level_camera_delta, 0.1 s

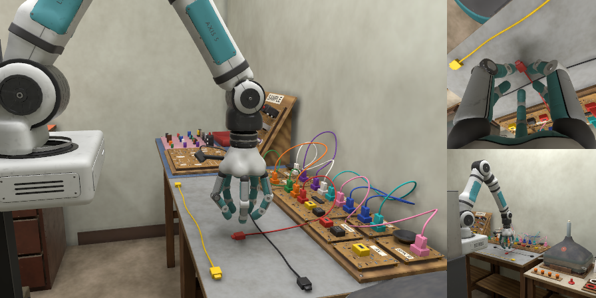R 40 309 748, -2 100 0, 94 2 34, 45, tips 0 -31 147, 29 -9 147, 18 24 147, -18 24 146, -29 -9 146. Base. Camera 373, 0 22 98, 100 0 0

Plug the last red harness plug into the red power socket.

R505520502500503500501t500500500i500500500m500500500r500500500l500499500 B500500500
